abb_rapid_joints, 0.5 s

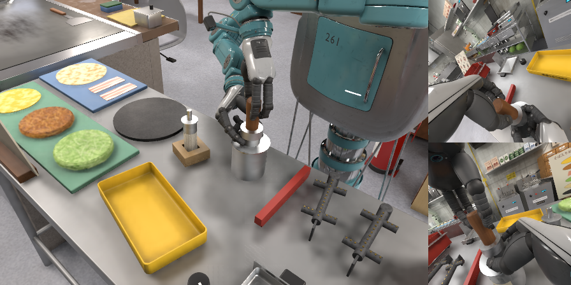R joints 28 40 -53 123 -165 32 -79, 438 -7 99, 5 90 -42, 100 -6 0, 21, tips 16 23 124, 15 72 125, 6 45 62. L joints 110 -6 -102 88 89 -112 157, 439 -2 177, 0 0 -100, -39 -92 0, 33, tips 15 -23 125, 25 -72 125, 6 -70 125. Torso joints 289. Base. Camera 864 415 544, -48 -62 -62, -79 61 1
T_ROB_R: MoveAbsJ [28.3,40.0,-52.8,123.1,-164.8,32.3,-79.2], vmax, fine, tool0;
T_ROB_R: g_MoveTo 20.7;
T_ROB_R: Set_thumb [16.4,22.5,124.0];
T_ROB_R: Set_index [15.2,71.7,125.1];
T_ROB_R: Set_middle [6.3,44.7,62.4];
T_ROB_L: MoveAbsJ [110.3,-5.6,-101.7,88.3,88.8,-111.9,157.1], vmax, fine, tool0;
T_ROB_L: g_MoveTo 33.4;
T_ROB_L: Set_thumb [15.4,-22.7,124.7];
T_ROB_L: Set_index [24.6,-71.6,125.4];
T_ROB_L: Set_middle [6.1,-70.5,124.9];
Set_torso [289.4];
Set_base [0.0,0.0,0.0];

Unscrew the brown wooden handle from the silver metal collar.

T_ROB_R: MoveAbsJ [28.5,40.1,-52.7,123.3,-164.6,32.6,-79.1], vmax, fine, tool0;
T_ROB_R: g_MoveTo 5.6;
T_ROB_R: Set_thumb [18.8,45.2,117.6];
T_ROB_R: Set_index [18.3,49.7,119.2];
T_ROB_R: Set_middle [6.3,44.7,62.3];
T_ROB_L: MoveAbsJ [113.6,11.5,-103.0,116.4,64.5,-87.8,113.2], vmax, fine, tool0;
T_ROB_L: g_MoveTo 36.9;
T_ROB_L: Set_thumb [15.6,-20.4,124.7];
T_ROB_L: Set_index [24.1,-72.8,125.4];
T_ROB_L: Set_middle [6.1,-72.8,124.9];
Set_torso [288.6];
